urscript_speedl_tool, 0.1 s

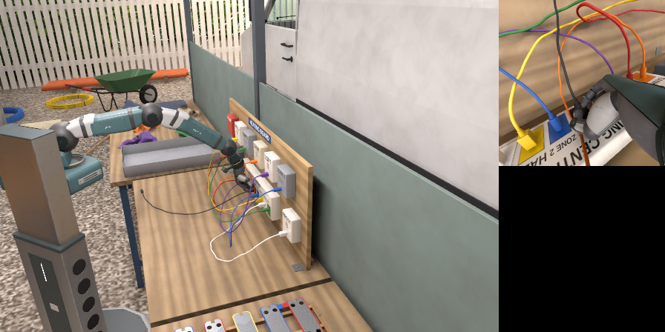R -18 849 1645, 68 64 -37, -27 68 68, 3, tips 20 32 108, 18 56 109, 7 45 62. Base. Camera 964, -2 40 92, 100 4 0

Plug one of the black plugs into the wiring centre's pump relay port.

speedl(in_tool([-0.007, -0.004, 0.018, 0.00, 0.00, 0.00]), a=5)
rq_move(255)
set_thumb([0.000, 0.000, 0.000])
set_index([0.000, 0.000, 0.000])
set_middle([0.000, 0.000, 0.000])
set_base([0.000, 0.000, 0.00])
